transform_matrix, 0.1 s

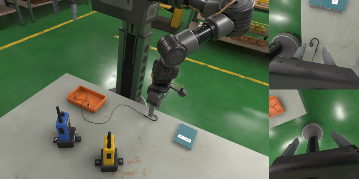R 365 -126 282, 0 0 -100, 0 -100 0, 110. L 438 449 49, 0 0 -100, 100 -1 0, 54. Camera 965 610 599, -68 -35 -64, -53 84 11
right matrix: 1.000 0.001 -0.001 0.365 0.001 -1.000 0.000 -0.126 -0.001 0.000 -1.000 0.282; gripper: 0.110
left matrix: 0.010 1.000 0.003 0.438 1.000 -0.010 0.000 0.449 0.000 0.003 -1.000 0.049; gripper: 0.054

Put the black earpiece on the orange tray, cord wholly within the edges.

left matrix: 0.010 1.000 0.003 0.438 1.000 -0.010 0.000 0.449 0.000 0.003 -1.000 0.031
